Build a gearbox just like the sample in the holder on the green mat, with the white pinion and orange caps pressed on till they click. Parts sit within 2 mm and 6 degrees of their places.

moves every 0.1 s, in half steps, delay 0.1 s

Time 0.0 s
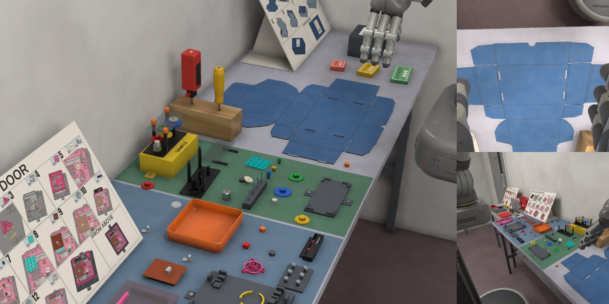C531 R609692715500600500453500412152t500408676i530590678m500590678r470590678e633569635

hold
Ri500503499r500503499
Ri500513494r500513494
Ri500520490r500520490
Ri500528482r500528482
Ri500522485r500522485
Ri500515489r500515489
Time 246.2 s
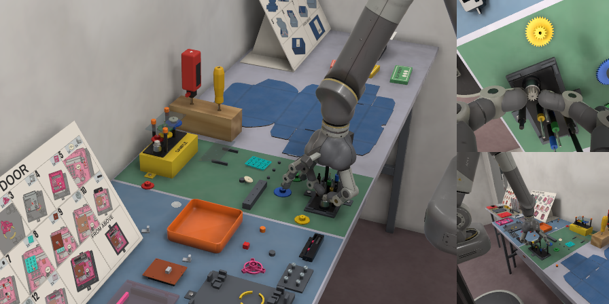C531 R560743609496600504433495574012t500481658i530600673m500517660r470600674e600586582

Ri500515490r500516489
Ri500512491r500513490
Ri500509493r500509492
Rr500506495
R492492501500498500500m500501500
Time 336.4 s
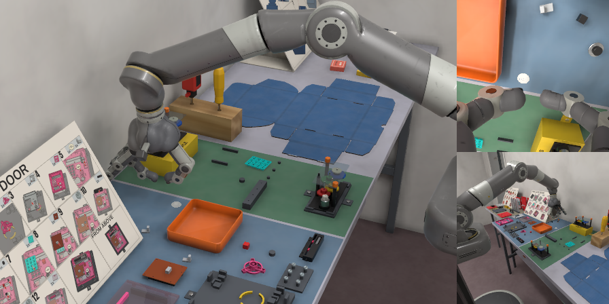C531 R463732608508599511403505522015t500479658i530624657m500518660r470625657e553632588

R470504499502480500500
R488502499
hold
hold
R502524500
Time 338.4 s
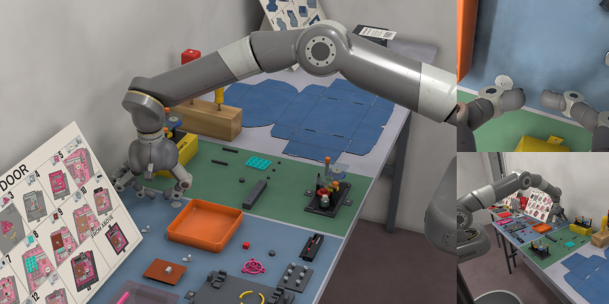C531 R464748616506599513401505510015t500479658i530626656m500518660r470625657e550643591

R522500520i500498502e512486519
R523500518i500499500
R525500516
R527502510i500499501
R531502509
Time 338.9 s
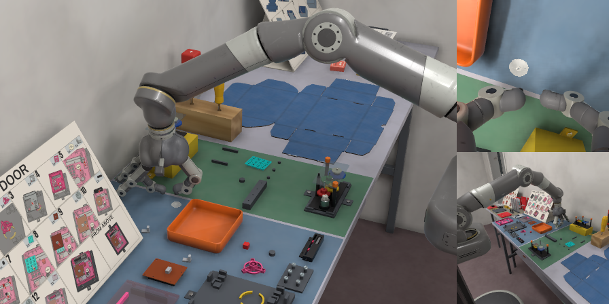C531 R469748621506599513401504510015t500479658i530624657m500518660r470625657e553639596

R532502507
R530502507
R530500507i500500499
R532500507
R532500505i500499500
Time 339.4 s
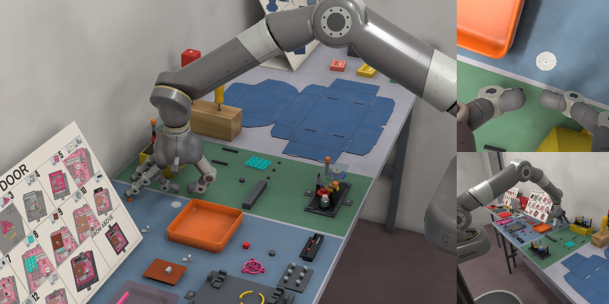C531 R478748623506599513401504510015t500479658i530626656m500518660r470625657e558631598

R532502505i500499500
R532502507
R532502507i500500499
R532502507i500500499
R532502507i500501497
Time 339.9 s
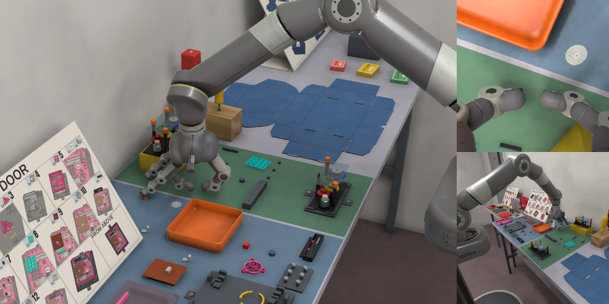C531 R486748625505599513401504510015t500479658i530623658m500518660r470625657e563625600

R532502507i500502496
R532502507i500504495
R530502507i500505494
R528500506i500506493
R522494504i500506492
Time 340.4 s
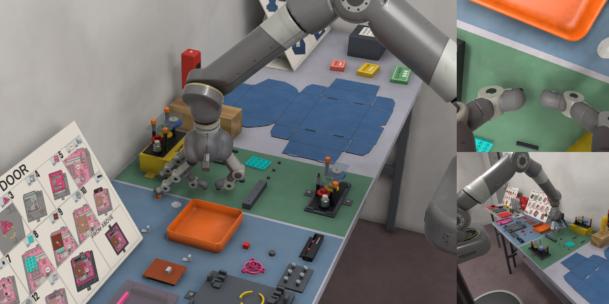C531 R494748627506599513401504510015t500479658i530624657m500518660r470625657e567620601

R512478501i500507491
R504464500i500506493
R500460500i500503497
R500460500i500501499
R500476500i500501499
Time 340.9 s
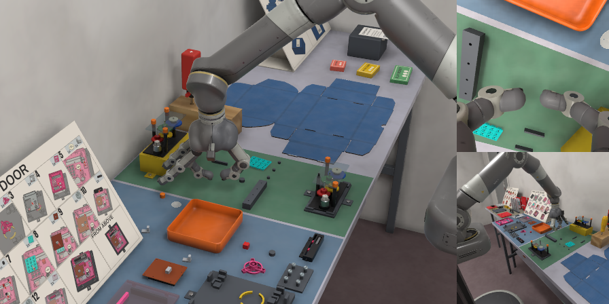C531 R497739627506599513401505510015t500479658i530625656m500518660r470625657e571614600

R500492500i500501499
Ri500501499
hold
R496500500
R476502498498498502500
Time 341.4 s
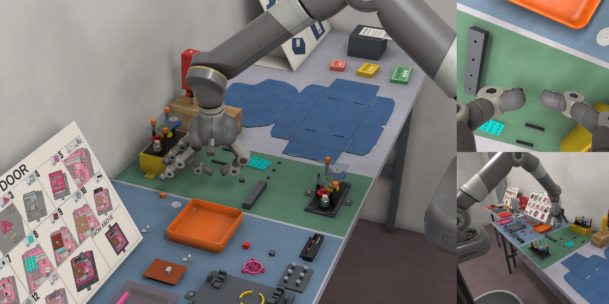C531 R497738627507599513401505510015t500479658i530624658m500518660r470625657e571613600

R452508494496498504500
R427512490492498505500
R407514486488498505500
R403514487488496505500
R409516488489496507500
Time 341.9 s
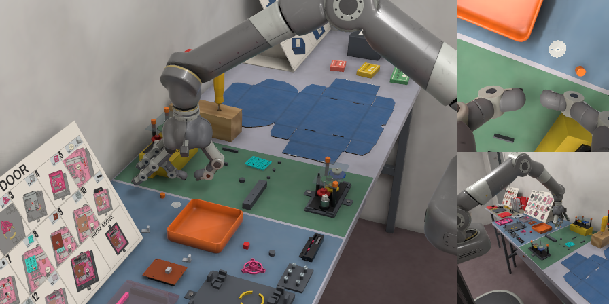C531 R479741624504600506400503508015t500479658i530624658m500518660r470625657e564624602

R427512490491498507500
R448508493
R474502498498500504500
hold
R500498502
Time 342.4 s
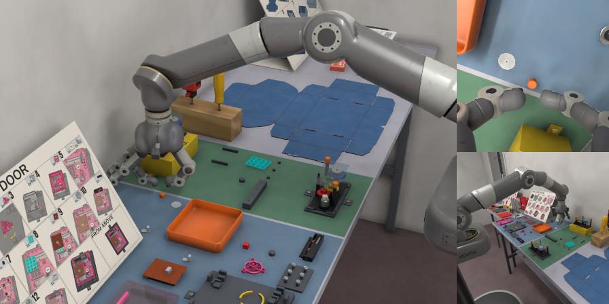C531 R464743622500600500400500507015t500479658i530624658m500518660r470625657e554641601

R500500500
hold
hold
R500516500
R500534500
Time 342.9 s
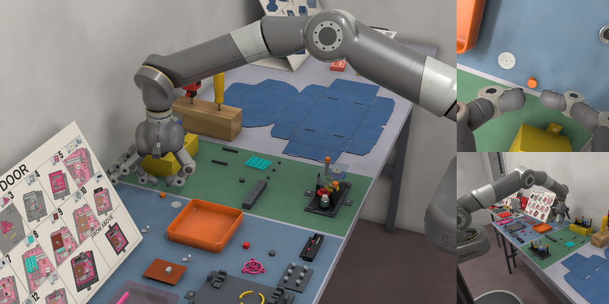C531 R464743622500600500400500507015t500479658i530624658m500518660r470625657e555641601

R500538500e495522508
R500528500e497518508
R500514500
hold
hold
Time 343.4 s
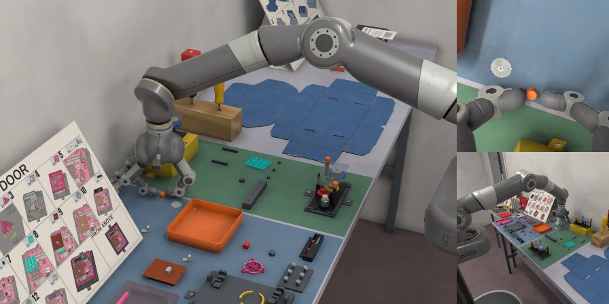C531 R464751622500600500400500507015t500479658i530624658m500518660r470625657e554645602

hold
Rt500504500i500501499m500495499
Rt500505500
Rm500495500
Rt500504500m500495500
Rt500503500m500496500
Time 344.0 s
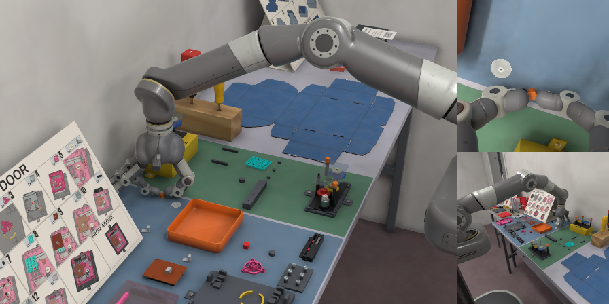C531 R464751622500600500400500507007t500483658i530623658m500514660r470625657e554645602

Rt500500499i500501499m500498499
Rt500501498i500499501m500496497r500497503
Ri500496503r500494505
R502496500t500503499i500495504m500495498r500493506
R504476500t500504498i500495504r500494505
